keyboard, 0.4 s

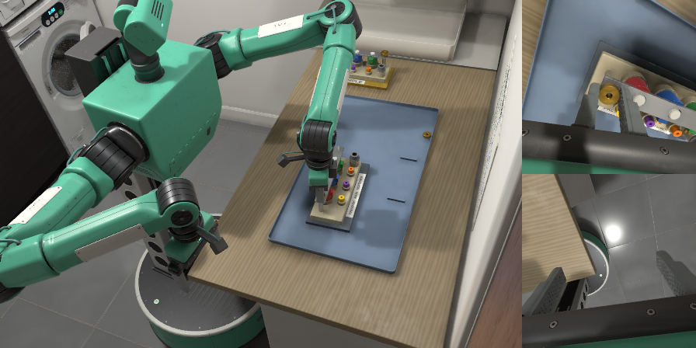R -237 916 623, 0 100 0, -50 0 -87, 110. L 37 1051 916, 0 100 0, 12 0 99, 23. Base. Camera 1161, -8 72 69, 99 12 0

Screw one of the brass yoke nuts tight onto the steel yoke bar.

L> s1 e49 x23
